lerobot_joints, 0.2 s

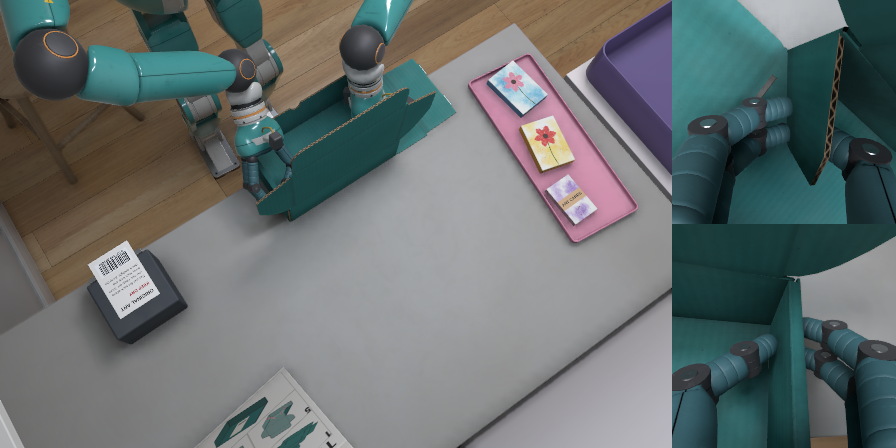R joints 100 39 -111 107 -148 74 15, 562 -117 869, 75 -16 -64, 3 -96 27, 11, tips 0 -13 142, 12 18 147, -12 12 145. L joints 72 38 -62 88 -123 79 10, 556 95 837, 29 -5 -95, 59 -78 22, 0, tips 0 12 146, 12 -1 142, -12 -1 142. Torso joints 473. Base. Camera 933 -256 1948, -24 17 -96, 56 83 1
{"right_j1.pos": 100.0, "right_j2.pos": 39.3, "right_j3.pos": -111.1, "right_j4.pos": 106.7, "right_j5.pos": -148.1, "right_j6.pos": 74.2, "right_j7.pos": 14.6, "right_grip.pos": 9, "right_thumb_x.pos": 0.0, "right_thumb_y.pos": -13.3, "right_thumb_z.pos": 142.4, "right_index_x.pos": 11.5, "right_index_y.pos": 17.5, "right_index_z.pos": 146.9, "right_middle_x.pos": -11.5, "right_middle_y.pos": 11.8, "right_middle_z.pos": 144.7, "left_j1.pos": 71.6, "left_j2.pos": 38.4, "left_j3.pos": -61.7, "left_j4.pos": 88.2, "left_j5.pos": -123.2, "left_j6.pos": 79.1, "left_j7.pos": 10.4, "left_grip.pos": 0, "left_thumb_x.pos": 0.0, "left_thumb_y.pos": 12.5, "left_thumb_z.pos": 145.6, "left_index_x.pos": 11.5, "left_index_y.pos": -1.0, "left_index_z.pos": 142.4, "left_middle_x.pos": -11.5, "left_middle_y.pos": -0.6, "left_middle_z.pos": 142.3, "t1.pos": 473.5, "forward.pos": 0.0, "left.pos": 0.0, "turn_left.pos": 0.0}

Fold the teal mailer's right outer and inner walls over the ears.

{"right_j1.pos": 106.1, "right_j2.pos": 46.2, "right_j3.pos": -105.0, "right_j4.pos": 107.7, "right_j5.pos": -125.2, "right_j6.pos": 66.7, "right_j7.pos": 1.8, "right_grip.pos": 32, "right_thumb_x.pos": 0.0, "right_thumb_y.pos": -34.3, "right_thumb_z.pos": 144.4, "right_index_x.pos": 11.5, "right_index_y.pos": 32.7, "right_index_z.pos": 146.5, "right_middle_x.pos": -11.5, "right_middle_y.pos": 30.4, "right_middle_z.pos": 145.8, "left_j1.pos": 70.7, "left_j2.pos": 37.3, "left_j3.pos": -62.9, "left_j4.pos": 86.3, "left_j5.pos": -123.2, "left_j6.pos": 78.8, "left_j7.pos": 9.8, "left_grip.pos": 0, "left_thumb_x.pos": 0.0, "left_thumb_y.pos": -14.5, "left_thumb_z.pos": 131.4, "left_index_x.pos": 11.5, "left_index_y.pos": 10.6, "left_index_z.pos": 136.8, "left_middle_x.pos": -11.5, "left_middle_y.pos": 11.8, "left_middle_z.pos": 137.1, "t1.pos": 472.7, "forward.pos": 0.1, "left.pos": 0.0, "turn_left.pos": 0.0}
